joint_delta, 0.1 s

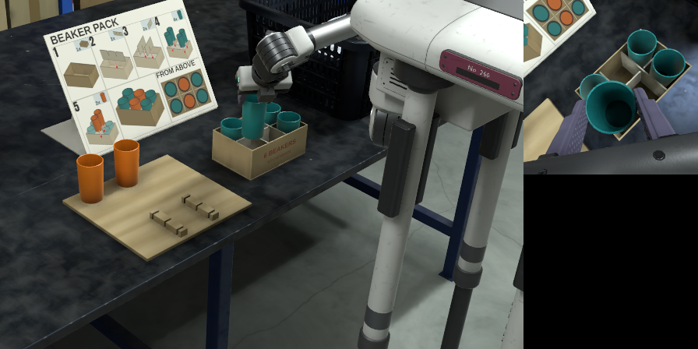R joints 63 104 -84 144 -113 98 111, 644 -20 971, 55 -33 -77, -52 -86 0, 53. Torso joints 610. Camera -577 1232 1842, 59 -62 -52, -70 -71 6

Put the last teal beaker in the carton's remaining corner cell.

R492484443507449489521495
